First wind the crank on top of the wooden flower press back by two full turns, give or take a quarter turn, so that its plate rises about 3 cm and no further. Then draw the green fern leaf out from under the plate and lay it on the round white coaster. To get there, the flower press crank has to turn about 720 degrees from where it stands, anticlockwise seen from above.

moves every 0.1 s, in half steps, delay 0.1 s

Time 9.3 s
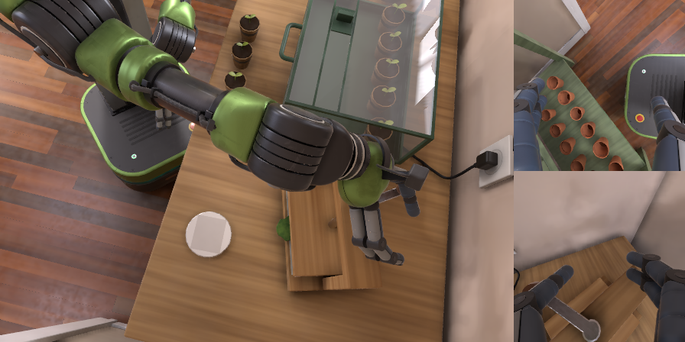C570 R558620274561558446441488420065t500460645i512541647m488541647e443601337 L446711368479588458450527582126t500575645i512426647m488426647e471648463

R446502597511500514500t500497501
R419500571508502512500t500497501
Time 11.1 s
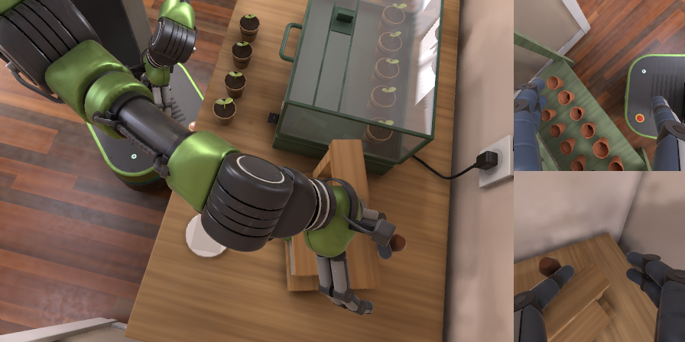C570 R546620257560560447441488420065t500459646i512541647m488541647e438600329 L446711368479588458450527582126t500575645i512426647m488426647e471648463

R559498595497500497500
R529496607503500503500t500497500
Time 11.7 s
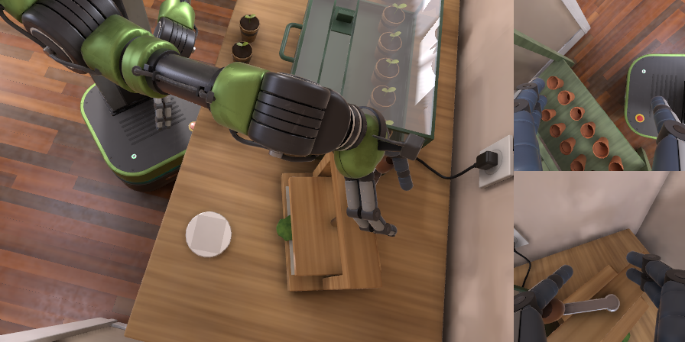C570 R556620284559562448442488420067t500457646i512541647m488541647e443606341 L446711368479588458450527582126t500575645i512426647m488426647e471648463

R400498545507500510500t500498499
R388498512505500506500
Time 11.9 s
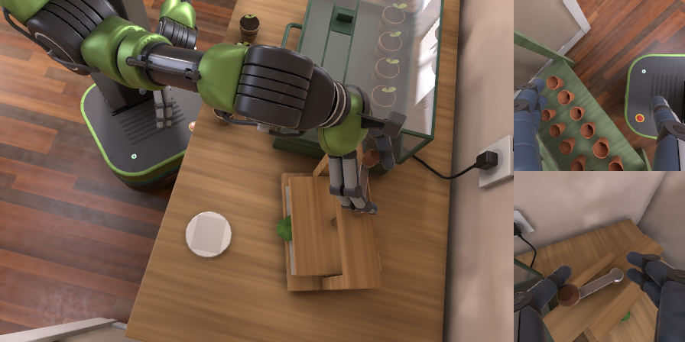C570 R549620290557566450442489419069t500456646i512541647m488541647e440613345 L447711368479588458450527582126t500575645i512426647m488426647e471648463

R387498483504500504500t500500499
R399498457t500501500
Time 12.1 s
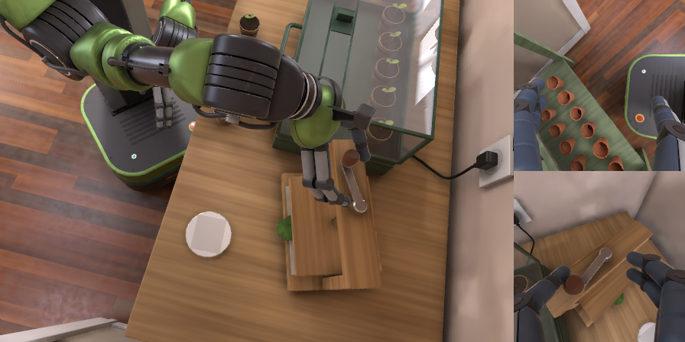C570 R542620292556567451442489419070t500455645i512541647m488541647e435619346 L446711368479588458450527582126t500575645i512426647m488426647e471648463

R417500441t500502501
R441500437t500503501
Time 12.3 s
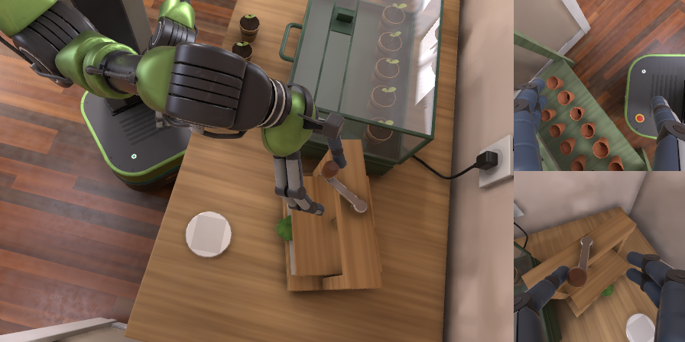C570 R530620287555568452443489419070t500454645i512541647m488541647e430622345 L446711368479588458450527582126t500575645i512426647m488426647e471648463

R462500442
R480498461t500503500
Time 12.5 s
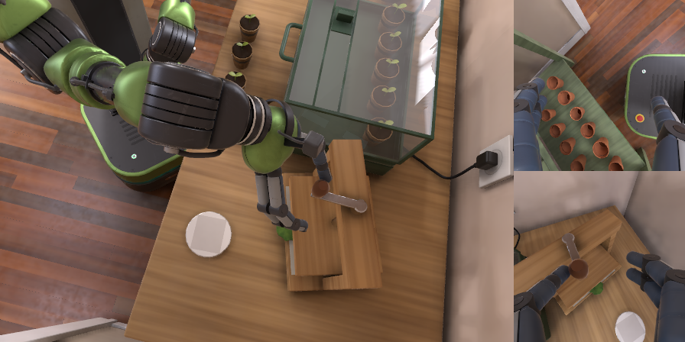C570 R525620282555568452443489419069t500455646i512541647m488541647e427623343 L446711368479588458450527582126t500575645i512426647m488426647e471648463

hold
Rt500503500
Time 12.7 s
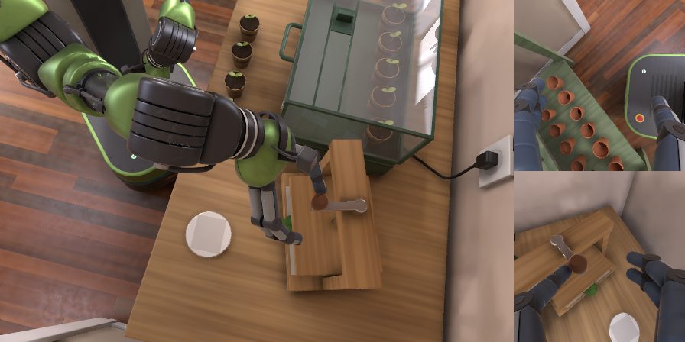C570 R524620278555568452443489419068t500456646i512541647m488541647e426623340 L446711368479588458450527582126t500575645i512426647m488426647e471648463

hold
hold
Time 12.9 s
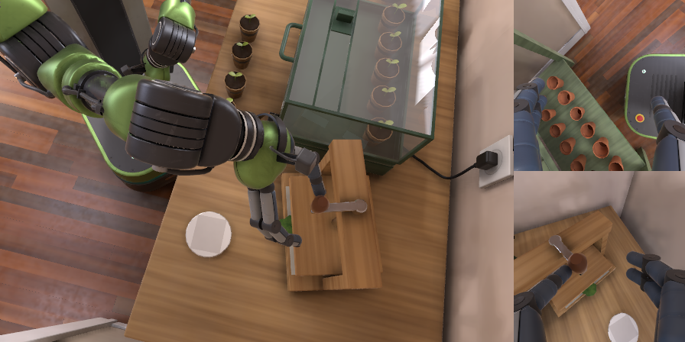C570 R524620278555568452443489419068t500457646i512541647m488541647e426622340 L446711368479588458450527582126t500575645i512426647m488426647e471648463

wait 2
R497496500
Rt500501500
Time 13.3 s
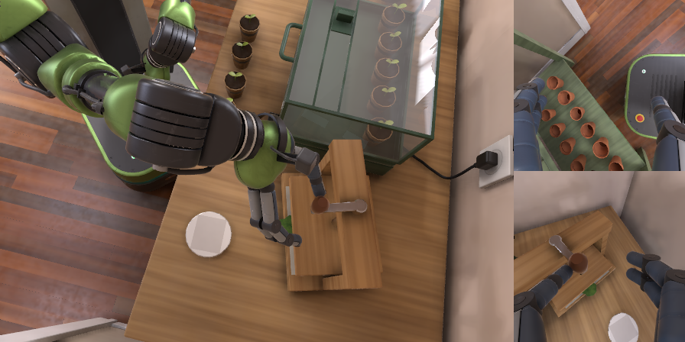C570 R524620278555568452443489419067t500458646i512541647m488541647e426622340 L446711368479588458450527582126t500575645i512426647m488426647e471648463

hold
hold
R475500523500498497500
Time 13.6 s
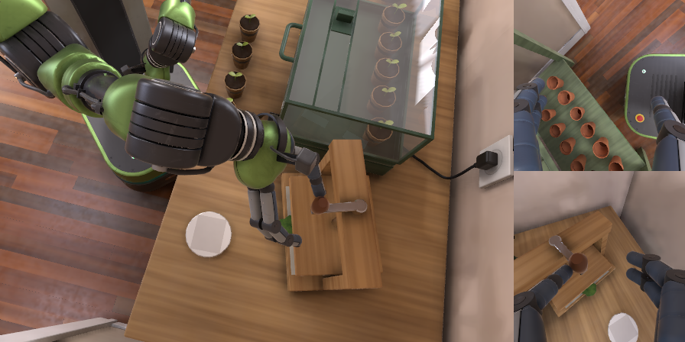C570 R524620278555568452443489419067t500458646i512541647m488541647e426622340 L446711368479588458450527582126t500575645i512426647m488426647e471648463

R456506541499494496500
R438536539499488490500t500499500
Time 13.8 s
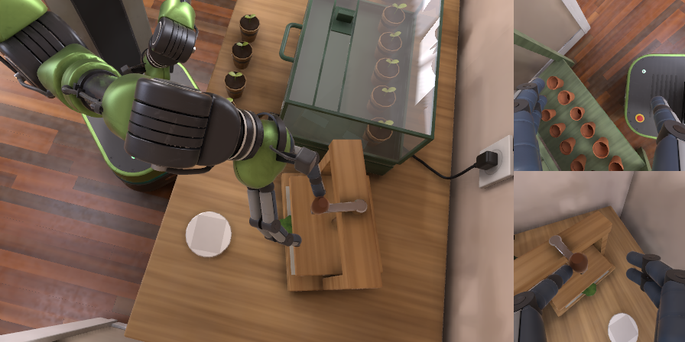C570 R523620278555568452443489419067t500458646i512541647m488541647e425623340 L446711368479588458450527582126t500575645i512426647m488426647e471648463

R433564519499482487500
R437594491499478484500
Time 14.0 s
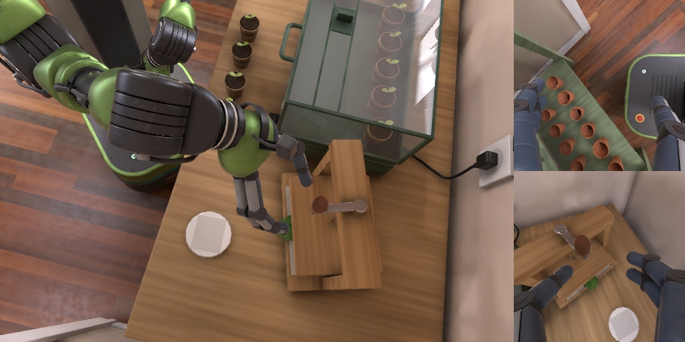C570 R518622283558567453445490417066t500458646i512541647m488541647e421628343 L446711368479588458450527582126t500575645i512426647m488426647e471648463

R447608473498478483500
R466618464498478483500
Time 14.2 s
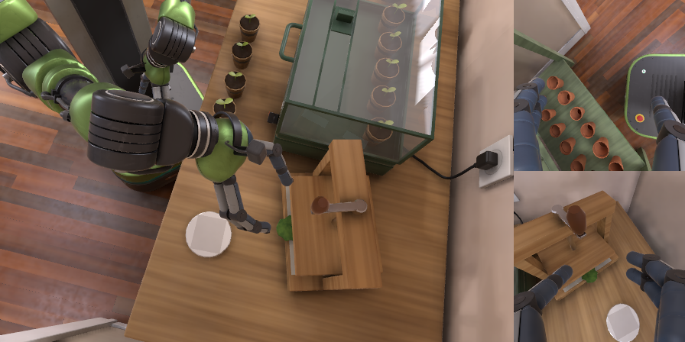C570 R512630283564564457450492414067t500457646i512541647m488541647e414633346 L446711368479588458450527582126t500575645i512426647m488426647e471648463

R480622464496478484500
R493616466496478484500
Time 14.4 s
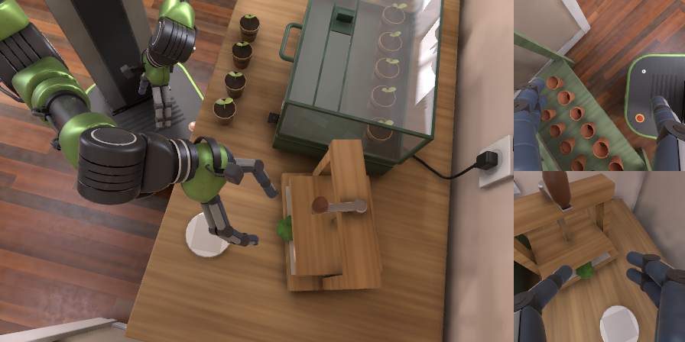C570 R509637281569561460455493411067t500457646i512541647m488541647e408636347 L446711368479588458450527582126t500575645i512426647m488426647e471648463

R501608469498478486500
R505590473499482487500
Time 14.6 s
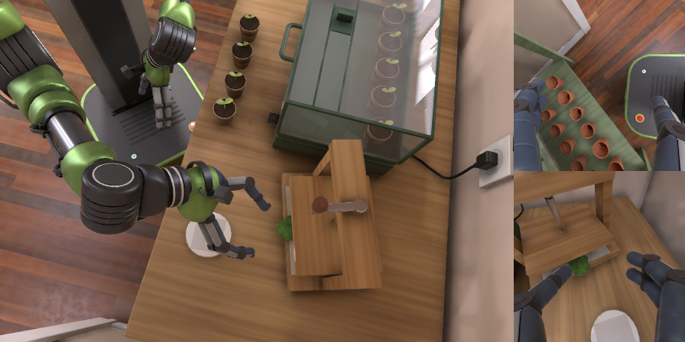C570 R508651277576556466462495408067t500457646i512541647m488541647e406637346 L446711368479588458450527582126t500575645i512426647m488426647e471648463

R505572479499486490500
R502544487
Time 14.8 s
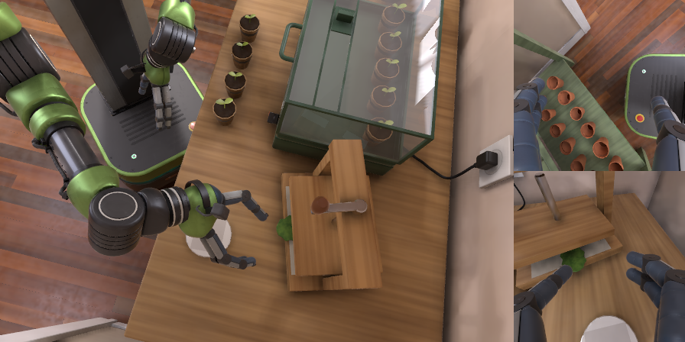C570 R509660274580552471468496405067t500457646i512541647m488541647e406635343 L446711368479588458450527582126t500575645i512426647m488426647e471648463

hold
hold
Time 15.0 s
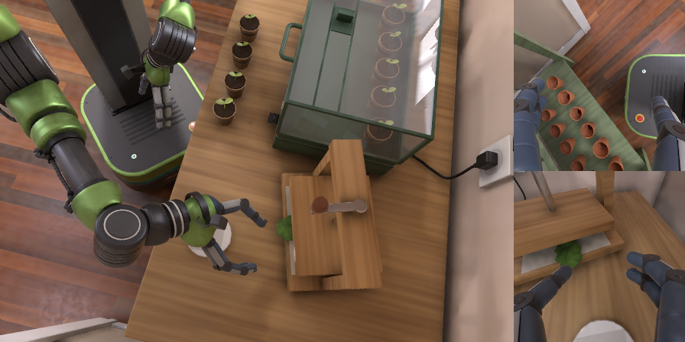C570 R509665273582550473471496404067t500457646i512541647m488541647e407634341 L446711368479588458450527582126t500575645i512426647m488426647e471648463

hold
hold
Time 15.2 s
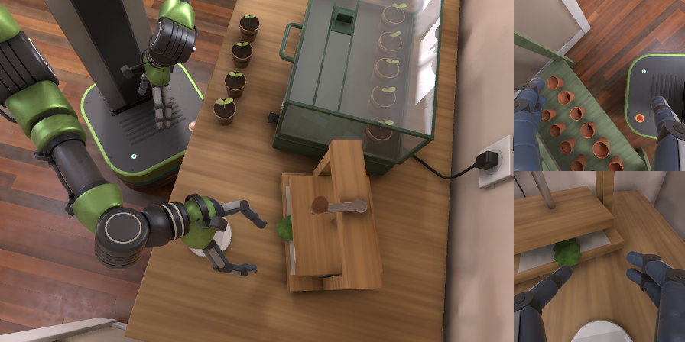C570 R509666272582550473471496404067t500457646i512541647m488541647e407634341 L446711368479588458450527582126t500575645i512426647m488426647e471648463

hold
R528508504500498500500
